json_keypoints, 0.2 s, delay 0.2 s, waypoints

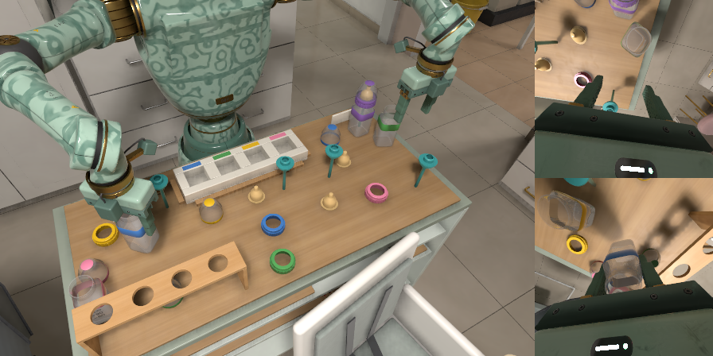R 598 -355 151, 0 1 -100, 68 73 0, 50. L 599 312 172, -3 0 -100, 5 100 0, 71. Base. Camera 1050 -308 725, -58 30 -76, 46 89 0
{"right": {"points": [597.7, -355.2, 270.7, 573.9, -380.1, 150.6, 621.3, -329.0, 150.8]}, "left": {"points": [603.0, 312.6, 292.0, 601.2, 357.7, 171.9, 596.8, 267.0, 172.2]}, "base": [0.0, 0.0, 0.000]}

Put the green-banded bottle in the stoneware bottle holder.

{"right": {"points": [540.0, -295.0, 318.2, 525.1, -322.3, 198.0, 553.7, -265.4, 198.4]}, "left": {"points": [577.4, 325.4, 293.0, 546.5, 358.4, 172.9, 589.4, 278.3, 174.2]}, "base": [0.5, 0.5, 0.000]}
